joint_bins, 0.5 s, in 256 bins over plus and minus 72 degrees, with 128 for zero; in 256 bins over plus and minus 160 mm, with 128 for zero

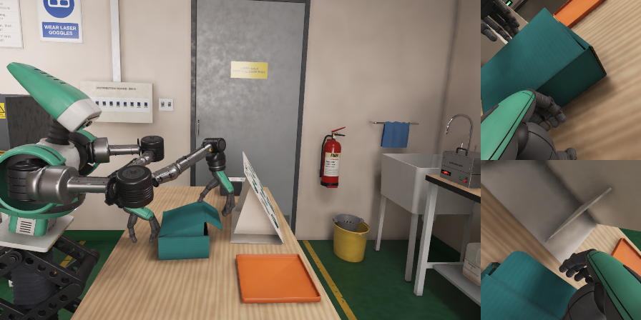R joints 100 15 -70 65 72 -100 46, 597 -38 135, -47 -1 -88, 88 1 -47, 82, tips 15 -2 124, 21 95 125, 4 95 126, -13 95 122, -27 94 107. L joints 106 12 -103 128 52 -96 118, 355 -60 27, 0 0 -100, -100 0 0, 40, tips 15 -20 124, 21 -74 125, 4 -74 125, -13 -75 122, -28 -77 110. Torso joints 169. Base. Camera 498 -1240 546, 16 97 -20, 99 -15 3

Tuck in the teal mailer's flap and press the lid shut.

126 140 130 156 124 127 142 217 128 128 128 128 128 128 128 128 128 128 128 128 128 128 128 128 128 128 128 128 128 128 105 128 128 128 128 128 128 128 128 128 128 128 128 128 128 128 128 128 128 128
